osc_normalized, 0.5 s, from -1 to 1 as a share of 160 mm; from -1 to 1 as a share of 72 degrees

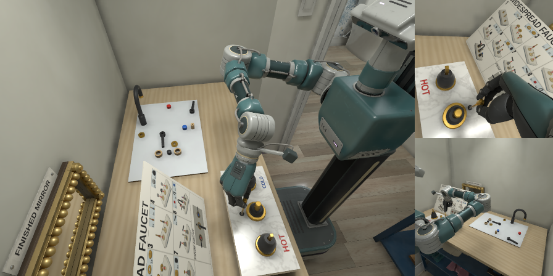R 440 185 142, -19 5 -98, 74 67 -11, 4, tips 15 36 124, 24 58 126, 6 53 124, -10 41 60, -22 40 55. Base. Camera 566 456 717, -7 -67 -74, -99 12 -2

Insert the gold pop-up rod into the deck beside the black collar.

[0.004, 0.001, -0.045, 0.000, 0.000, 0.000, 1.00, 0.000, 0.000, 0.000, 0.000, 0.000, 0.000, 0.000, 0.000, 0.000, 0.000, 0.000, 0.000, 0.000, 0.000, 0.000, 0.000, 0.000, 0.000]
